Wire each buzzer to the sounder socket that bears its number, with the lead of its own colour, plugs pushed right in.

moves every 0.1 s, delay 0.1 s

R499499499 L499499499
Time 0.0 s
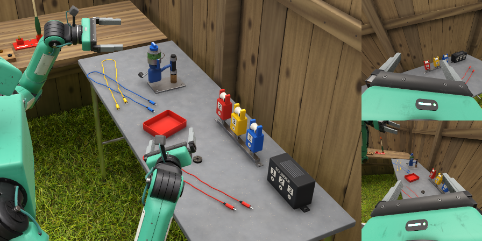C534 R496710537506507600593463497110e461786446 L453682643599508515512534407110e353753665

B499501495
B496504481
B493507463
B491510447
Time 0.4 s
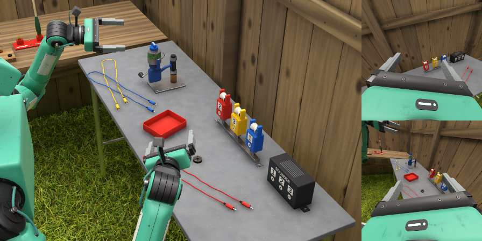C534 R496710533510507599593463493110e459786444 L456682641599508511508534406110e355753665

R499499498 B489512438
B488513435
B489512439
B491510449
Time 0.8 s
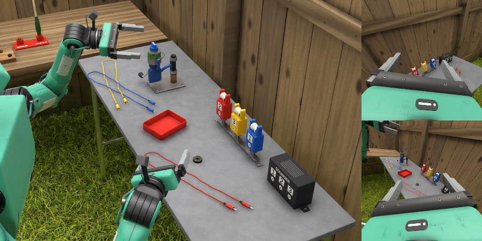C534 R492710513527507596590463477110e442786433 L472682626599508494491534406110e377753668

B494507465
B497504483
hold
hold
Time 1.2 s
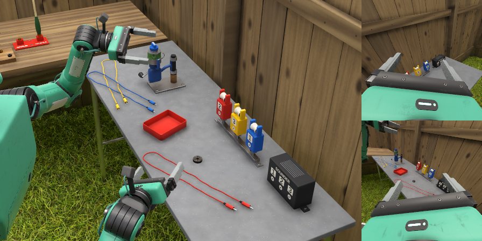C534 R489710504536507593588463469110e429786427 L479682618599508485483534407110e390753668

hold
hold
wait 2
R499501499 L499500499
R499506499e500507500 L499506499e500507500
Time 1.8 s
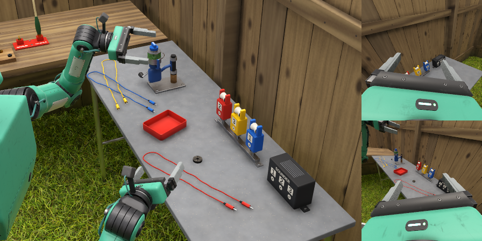C534 R489710504536507593588463469110e429786427 L479682618599508485483534407110e390753668

R499514499e501515500 L499514499e500515501
R499522499e500522500 L499521499e500522500
R499526499e496525500 L499525499e499527498
R499525499e496524500 L498525499e499527497
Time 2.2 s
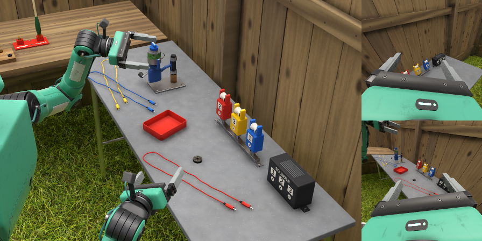C534 R489716504536507593588463469110e429791427 L479688618599508485483534407110e390759668

R499521499e499522500 L498521499e500523499
R499519499e501520500 L499519499e501519501
R499519499e501521500 L499519499e500519501
R499520499e500521500 L499520499e500520501
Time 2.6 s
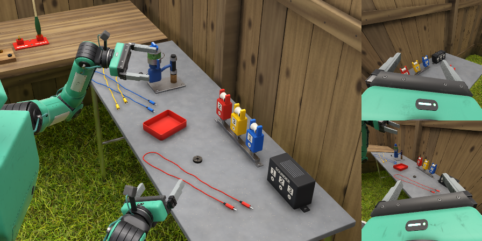C534 R489727504536507593588463469110e428803427 L479699618599508485483534407110e390771667

R499517499e503519501 L499516499e501517502
R499510499e505514501 L499509499e501509504
hold
hold
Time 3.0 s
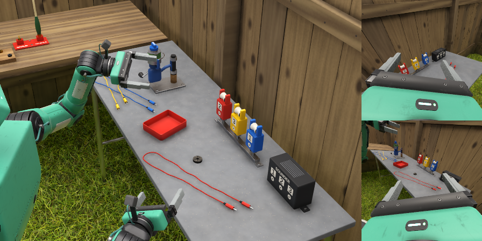C534 R489733504536507593588463469110e429809427 L479705618599508485483534407110e390776668

hold
hold
hold
hold
L500499497
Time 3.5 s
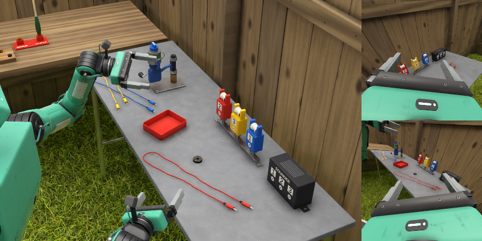C534 R489733504536507593588463469110e429809427 L479705618599508485483534407110e390776668

L502500494500501500500
L504500491499503501500e506499500
L506501488499504502500e510498499
L508501485499504502500e511496500
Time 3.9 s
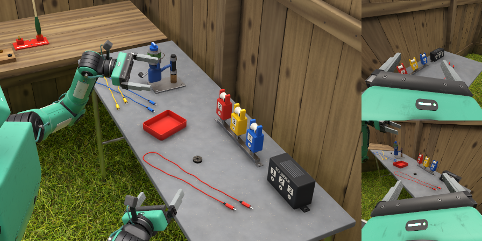C534 R489733504536507593588463469110e429809427 L481705616598509483481533408110e391775668

L509501482498505502500e512494500
L510502479498506503500e513494501
L512503477498507503500e514492500
L513504474498507504500e516490500
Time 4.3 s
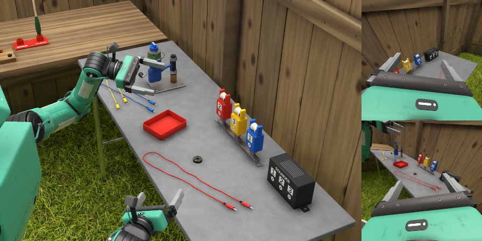C534 R489733504536507593588463469110e429809427 L485707608596512475473530409110e396773668

L513505472498508505500e517489500
L513505471499508505500e517487500
L513507470499507505500e517485500
L512508470499507506500e517484500
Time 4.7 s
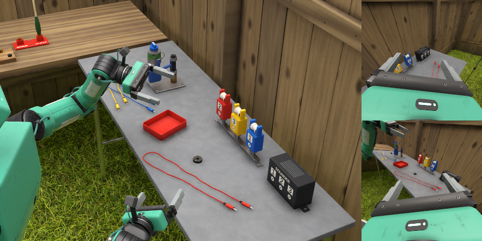C534 R489733504536507593588463469110e429809427 L492709597592518465461526412110e403768668

L512510471499507507500e516483500
L512511472500506507500e515481500
L511512473500505507500e514479500
L511513476500505508500e512478501
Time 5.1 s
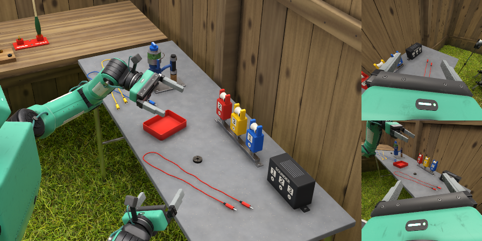C534 R489733504536507593588463469110e429809427 L497714585586527457451520415110e410760668

L511515479501504508500e511478501
L511516483501502508500e509478501
L509517486501501508500e507477500
L509518490501501509500e505479501
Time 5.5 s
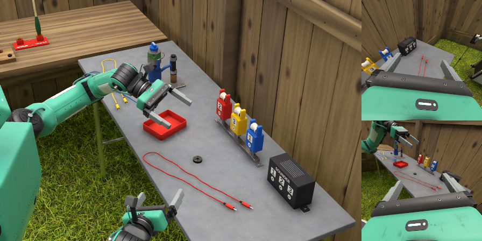C534 R489733504536507593588463469110e430809427 L502721577581537454446515417110e414751669

L509518493501500508500e504480501
L509519496501499508500e502482502
L508517499500498508500e501480501
L507517502500497507500e499483502
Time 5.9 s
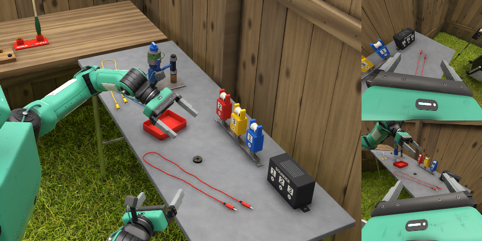C534 R489733504536507593588463469110e430809427 L507729575576547455445509417110e416742669

L506516505501497506500e498485502
L506515506501497506500e499486501
Re497498500 L506513508500496506500e498486501
Re500500500 L505513508500496505500e498488501
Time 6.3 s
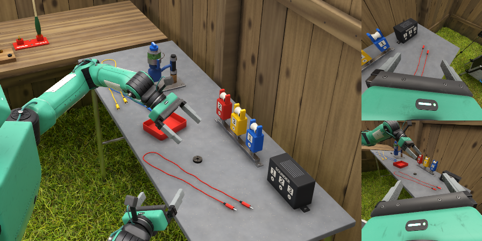C534 R489732504536507593588463469110e429808427 L510736578573554458448505415110e415735670

L504511508500497505500e497491501
L503509507500497504500e499492500
L502507507500497503500e499495500
L501505505500498502500e499495500
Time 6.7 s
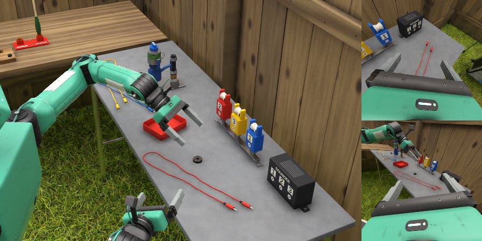C534 R490733504536507593588463469110e430809427 L512741581571559462452501412110e413731671

L500504504500498502500e499495500
L500501502
L499500500
hold
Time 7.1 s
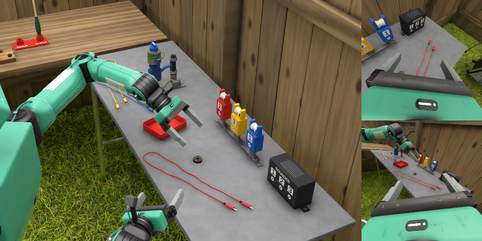C534 R489733504536507593588463469110e430809427 L512743583571560463454500411110e412729671

L499499499
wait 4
L498498498
hold
hold
L499498499
